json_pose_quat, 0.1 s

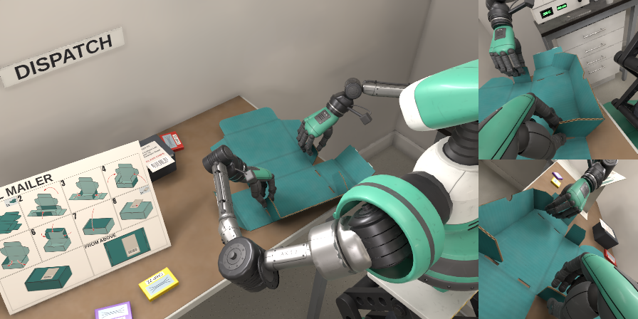R 482 -149 63, 7 -1 -100, 25 97 0, 17, tips 15 32 124, 21 63 125, 4 64 125, -12 65 121, -28 67 109. L 430 101 46, -31 -1 -95, 1 100 -2, 0, tips 14 -42 123, 21 -52 125, 9 -55 126, -12 -47 122, -27 -49 109. Base. Camera -246 799 1137, 54 -48 -69, -65 -76 1
{"right": {"position": [0.482, -0.149, 0.063], "rotation": [0.037, 0.124, 0.992, -0.003], "gripper": 0.017, "thumb": [0.015, 0.032, 0.124], "index": [0.021, 0.063, 0.125], "middle": [0.004, 0.064, 0.125], "ring": [-0.012, 0.065, 0.121], "little": [-0.028, 0.067, 0.109]}, "left": {"position": [0.430, 0.101, 0.046], "rotation": [0.157, -0.008, -0.988, 0.008], "gripper": 0.000, "thumb": [0.014, -0.042, 0.123], "index": [0.021, -0.052, 0.125], "middle": [0.009, -0.055, 0.126], "ring": [-0.012, -0.047, 0.122], "little": [-0.027, -0.049, 0.109]}, "base": [0.000, 0.000, 0.000]}

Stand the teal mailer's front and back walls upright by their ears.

{"right": {"gripper": 0.020, "thumb": [0.015, 0.031, 0.124], "middle": [0.004, 0.063, 0.125], "ring": [-0.012, 0.063, 0.121], "little": [-0.028, 0.064, 0.109]}, "left": {"position": [0.430, 0.102, 0.043], "rotation": [0.155, -0.007, -0.988, 0.008], "thumb": [0.021, -0.079, 0.100], "index": [0.019, -0.030, 0.114], "middle": [0.005, -0.040, 0.118], "ring": [-0.012, -0.048, 0.122], "little": [-0.027, -0.050, 0.109]}}
